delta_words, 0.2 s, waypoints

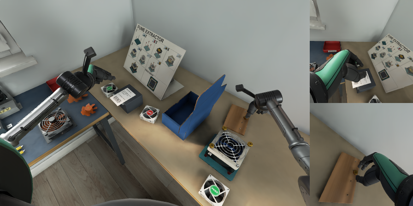R 459 590 446, -2 100 -1, 70 2 71, 25, tips 15 27 125, 24 67 125, 6 67 126, -10 41 66, -22 39 60. L -189 403 507, 56 64 52, 68 0 -74, 8, tips 15 -31 124, 15 -63 125, 7 -44 75, -10 -40 66, -21 -39 60. Base. Head 15 48. Camera 650, 0 75 66, 100 0 0

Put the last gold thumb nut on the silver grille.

R right 2 down 1 away 2 tipaway 1 cw 1 close 1t501499500m500500499r500500500l500500500 L near 1 open 1t500501500i500501500m500500500r500500499l500500499 B500500500 E499500
